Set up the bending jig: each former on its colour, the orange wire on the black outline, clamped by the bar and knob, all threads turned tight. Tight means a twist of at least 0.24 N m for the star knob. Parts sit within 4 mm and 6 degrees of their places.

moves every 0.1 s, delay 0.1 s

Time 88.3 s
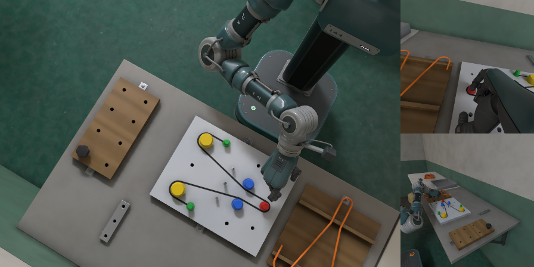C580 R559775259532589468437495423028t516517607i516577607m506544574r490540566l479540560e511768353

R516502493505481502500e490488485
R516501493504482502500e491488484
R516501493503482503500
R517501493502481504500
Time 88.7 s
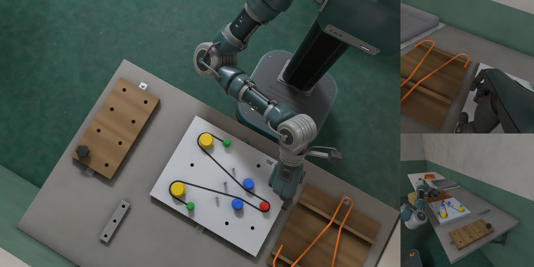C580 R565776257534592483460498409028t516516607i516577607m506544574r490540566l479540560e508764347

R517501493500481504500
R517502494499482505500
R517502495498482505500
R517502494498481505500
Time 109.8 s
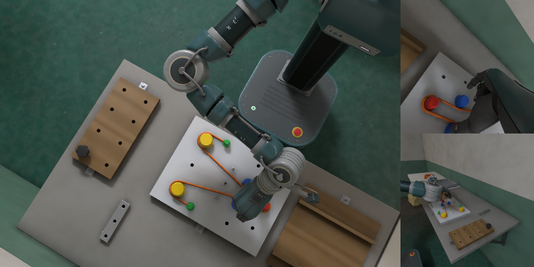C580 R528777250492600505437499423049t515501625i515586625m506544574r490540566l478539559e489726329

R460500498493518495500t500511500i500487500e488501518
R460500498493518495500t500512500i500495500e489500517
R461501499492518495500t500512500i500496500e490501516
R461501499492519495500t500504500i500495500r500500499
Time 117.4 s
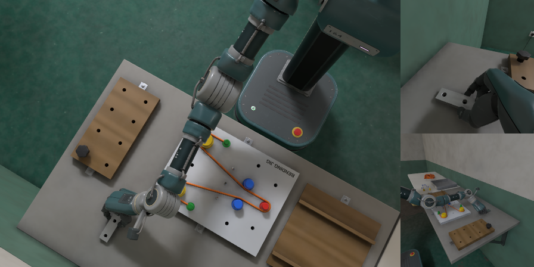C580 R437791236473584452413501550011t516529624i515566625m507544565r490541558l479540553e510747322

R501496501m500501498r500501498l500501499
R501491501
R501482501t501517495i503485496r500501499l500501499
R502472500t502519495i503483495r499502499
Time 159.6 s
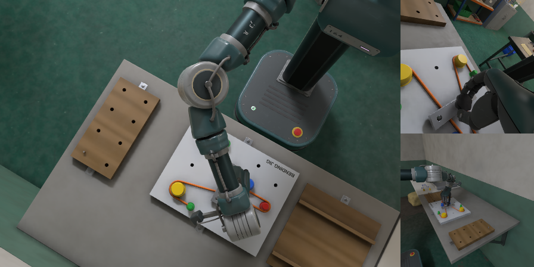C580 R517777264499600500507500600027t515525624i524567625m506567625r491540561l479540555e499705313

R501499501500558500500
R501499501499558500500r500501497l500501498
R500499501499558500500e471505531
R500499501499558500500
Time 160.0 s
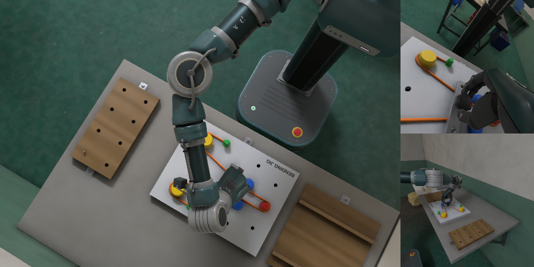C580 R517777264499600500576501565027t514525624i524567625m506567625r490541558l479540553e489708322

R500499500499559500500r499501499l500501498e468498543
R499499500499559500500
R499498500499558500500e473492547
R499498500499557500500t505528491m499487495r500501499
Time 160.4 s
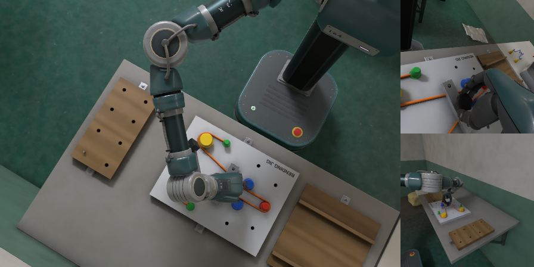C580 R517778264499600501598501479027t514526624i524568625m506568625r490542557l478541551e477707340

R499497500498553500500e483482537
R500497500498548501500
R501497499498541501500
R501496499498533500500e500466503
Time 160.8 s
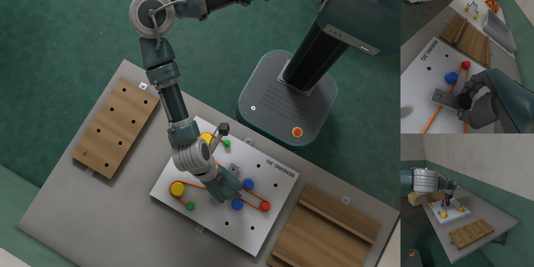C580 R517778265499600501570502429027t516526624i524569625m506568625r490542556l478541551e472698351

R501496499499526500500
R502496500500524500500e504474495
R503496501500523500500e500492502
R504497501500526500500e496512508
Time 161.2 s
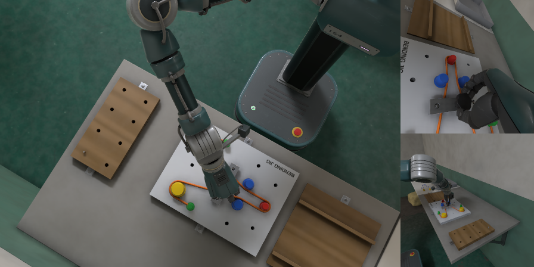C580 R516778265499600501541502409026t516526624i524568625m505568625r490542556l478541551e473689350

R503497501500531500500
R503497501500535500500
R503498501500540500500
R503498501500549500500
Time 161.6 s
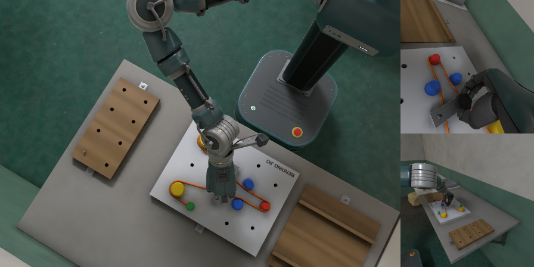C580 R516778264499600501495501400026t515526624i524568625m505568625r490542556l478541551e472698351

R503498501500556501500e512516469
R503498500500558501500
R502498500501558501500e523512455
R502499500501559501500
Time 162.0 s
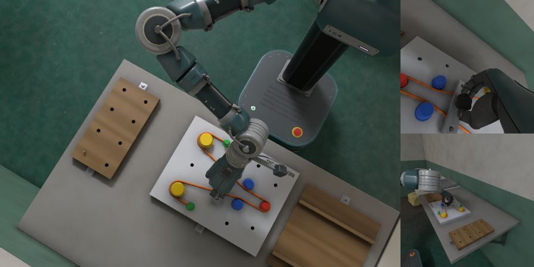C580 R516778264500600500426500433026t515526624i524568625m505568625r490542556l478541551e478705338

R502499500501559501500e528518459
R502499501501559501500e528518464
R502499501501559501500e529504464
R502499501501559500500e528487466
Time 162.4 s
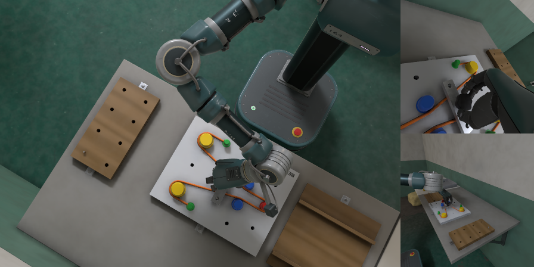C580 R516778264500600500400500507026t514526624i524568625m505568625r490542556l478541551e489710323

R502499501501555500500e527477468
R502499501501548500500e523477475
R502499501501535500500e516485484
R502498501501518500500
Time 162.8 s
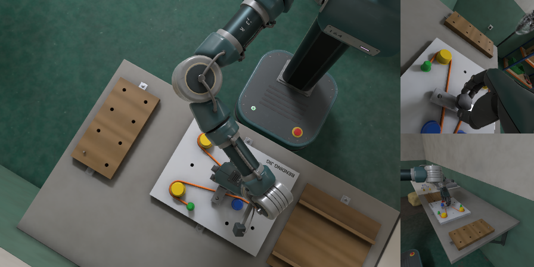C580 R516778264499600500425499567026t514526624i524568625m505568625r490542556l478541551e497702314

hold
Rt504521494i498487497m501490497r500501499
R502499501500500500500t504519494i498488497m501491497
hold
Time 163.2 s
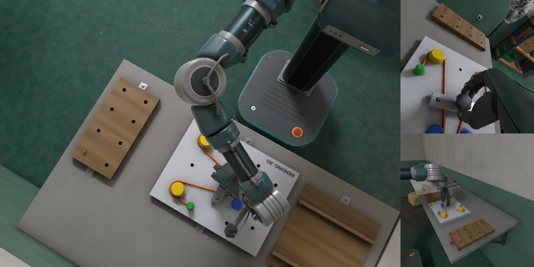C580 R517778264499600501429499570027t515526624i524568626m506568625r490543556l478541551e498702313

Rt502515496i498490497m500493497
Rt500506499i499496499m500497499e502496498
Rt499500500i500501500m500501500
Rt500499500i500501500m500501500
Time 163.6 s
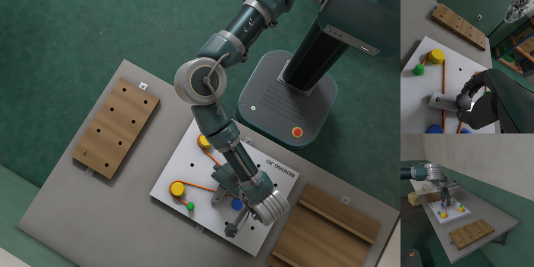C580 R517777264499600500429499570029t515524625i524569626m506569625r490543556l478541551e498701313

Rt500499500i500502500m500502500
R501499501t500498500i500502500m500502500
Rt500495500i500505500m500505500r500499501l500500501
Rt500492500i500506500m500507500r500498504l500499503
Rt500494500m500505500l501497504
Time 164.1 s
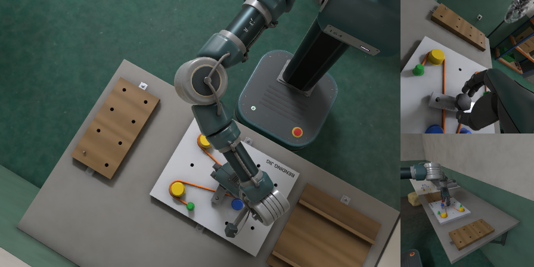C580 R517777264499600500429499570043t515518625i524576626m506576625r490541558l478541553e498700313

Rt500497500r500499507l501498505
Ri499500500r500499505l500499503
Rr500499504l500500502
R501499500500499500500r500500502l500500502e502496498
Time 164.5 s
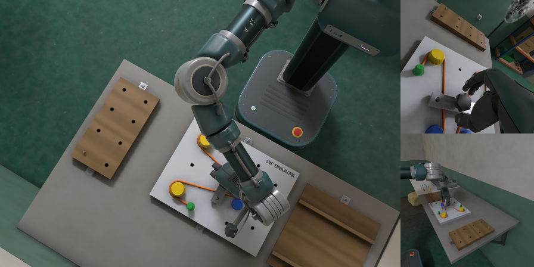C580 R517777264499600500429499570045t515516625i524577626m506577625r490540564l478539557e498701313

R501499500500487500500r500500502
R502499500500472500500l501500502e498483502
R502499501500457500500t500501500
R502499501500448500500
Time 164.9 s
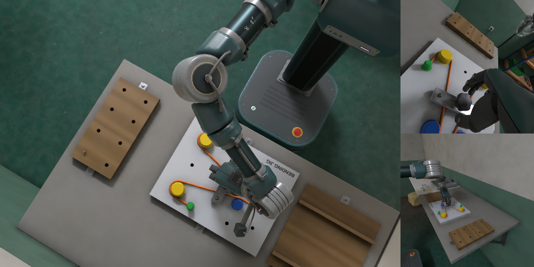C580 R517777264499600501406499534045t515516625i523577626m506577625r490540566l479539559e497695314

R502499501500443500500l500500501
R501498500500442500500
R501499500500442500500
R502499501500442500500
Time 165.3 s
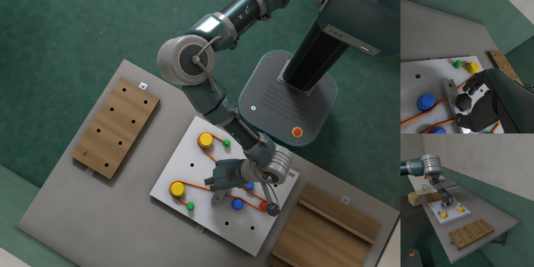C580 R516778264499600501410500455045t515517625i523577626m506577625r490540566l479539560e488689323

R502499501500442500500e470498542
R501499501499442500500e468506550
R500500501499443499500e471511551
R499499501499443499500
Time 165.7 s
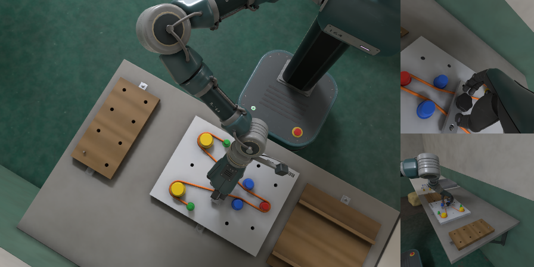C580 R517778265499600501461501408045t515517625i523577626m506577625r490540566l479539560e477690341

R499498500499449500500
R501498499499457500500
R502499498499463499500e515460485
R501498498499471499500e520459478
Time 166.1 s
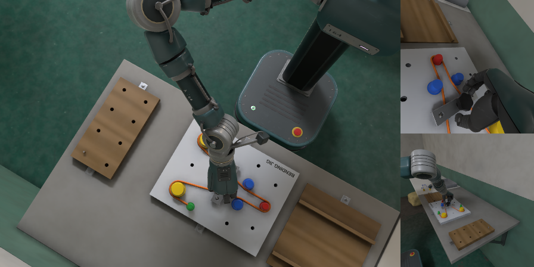C580 R517778265499600502524502403045t515517625i523577626m506577625r490540566l479539560e477681345

R498497497498481500500e515473484
R498498498499488501500
R499500499499489501500e493512506
R502501501500489501500
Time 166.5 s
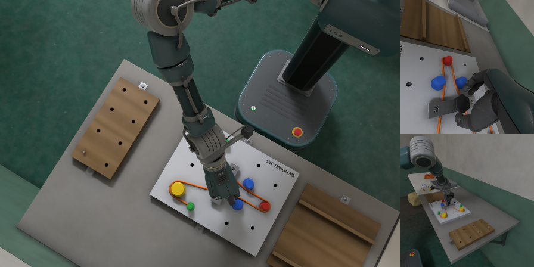C580 R516777264499600501545501411045t515517625i523577626m506577625r490540566l479539560e479675342

R502501501500489500500
R501500502500489500500
R500500502500488500500e488534516
R501500501500488501500
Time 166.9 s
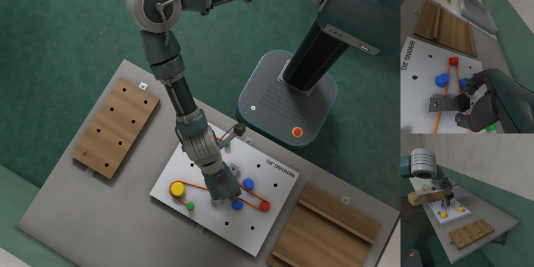C580 R516777265499600500559501419045t515517625i523577626m506577625r490540566l479539560e474687348

R501501501501486501500e494530509
R501501500501476501500
R500501501501463500500
R501501501501453500500e508541483
